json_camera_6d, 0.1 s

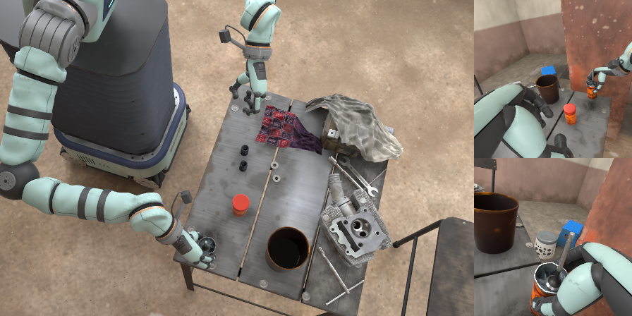R -71 214 1128, 40 12 91, 42 86 -30, 31, tips 14 17 104, 18 59 105, 4 61 105. L 4 -121 1092, -51 59 62, -54 -79 30, 17, tips 14 -19 91, 14 -60 92, 5 -37 62. Camera 1198, 6 -38 -92
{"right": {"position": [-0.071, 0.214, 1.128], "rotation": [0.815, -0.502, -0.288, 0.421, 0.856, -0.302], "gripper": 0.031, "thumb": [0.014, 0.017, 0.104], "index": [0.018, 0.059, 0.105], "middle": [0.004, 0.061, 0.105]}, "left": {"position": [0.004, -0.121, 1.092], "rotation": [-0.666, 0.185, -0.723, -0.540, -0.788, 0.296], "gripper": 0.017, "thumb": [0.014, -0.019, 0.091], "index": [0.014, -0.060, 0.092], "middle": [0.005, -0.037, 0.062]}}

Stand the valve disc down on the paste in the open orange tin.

{"right": {"position": [-0.071, 0.220, 1.139], "rotation": [0.826, -0.479, -0.296, 0.393, 0.867, -0.306], "gripper": 0.016, "thumb": [0.015, 0.033, 0.100], "index": [0.017, 0.050, 0.103], "middle": [0.004, 0.055, 0.103]}, "left": {"position": [0.004, -0.121, 1.092], "rotation": [-0.666, 0.185, -0.723, -0.540, -0.788, 0.296], "gripper": 0.017, "thumb": [0.014, -0.019, 0.091], "index": [0.014, -0.060, 0.092], "middle": [0.005, -0.037, 0.062]}}
